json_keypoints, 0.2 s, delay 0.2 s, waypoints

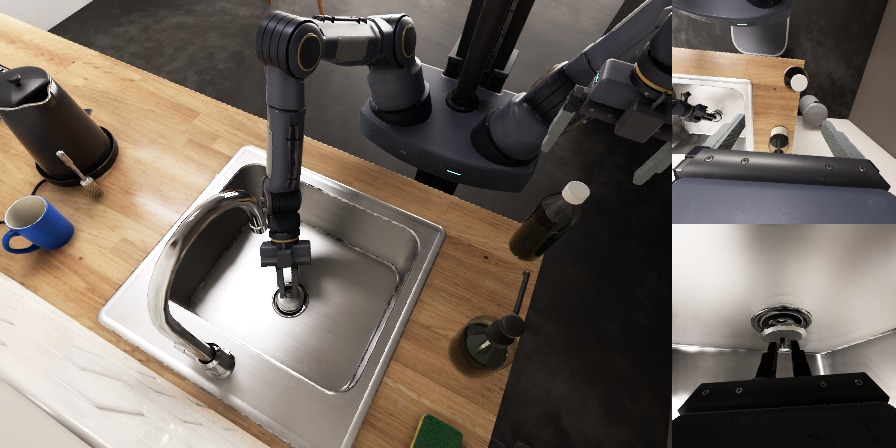R 620 -165 783, 61 36 -70, -50 86 0, 19. L 381 231 1235, 0 0 -100, 0 100 0, 110. Camera 844 84 1635, -44 -24 -86, -47 88 0
{"right": {"points": [546.6, -208.4, 867.9, 629.8, -182.0, 783.3, 610.2, -148.5, 783.4]}, "left": {"points": [381.7, 230.6, 1355.0, 381.5, 295.7, 1235.0, 381.4, 165.7, 1235.0]}}

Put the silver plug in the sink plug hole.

{"right": {"points": [546.4, -208.4, 851.9, 625.1, -174.2, 767.4, 614.9, -156.6, 767.4]}, "left": {"points": [381.9, 230.6, 1354.9, 381.8, 295.7, 1234.9, 381.7, 165.7, 1234.8]}}
